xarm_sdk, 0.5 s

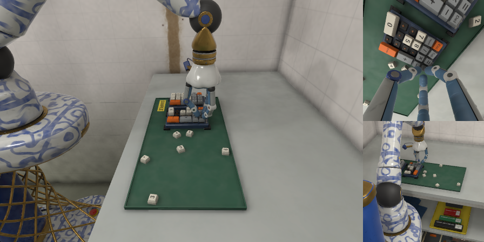R 591 37 58, -1 -1 -100, 100 -2 -1, 9, tips 0 -14 146, 11 6 146, -11 6 146. Base. Camera 554 -497 372, -4 84 -54, 100 3 -3
arm.set_servo_cartesian([591.5, 37.0, 57.7, -179.7, 0.5, 89.1])
arm.set_gripper_position(56)
arm.move_thumb(0.0, -13.6, 146.4)
arm.move_index(10.6, 6.0, 146.4)
arm.move_middle(-10.8, 6.1, 146.4)
base.move(0.0, 0.0, 0.0)

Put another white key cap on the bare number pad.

arm.set_servo_cartesian([628.0, -50.4, 58.7, -179.5, 0.5, 84.6])
arm.set_gripper_position(154)
arm.move_thumb(0.0, -20.8, 146.8)
arm.move_index(17.7, 11.0, 146.8)
arm.move_middle(-18.2, 10.0, 146.8)
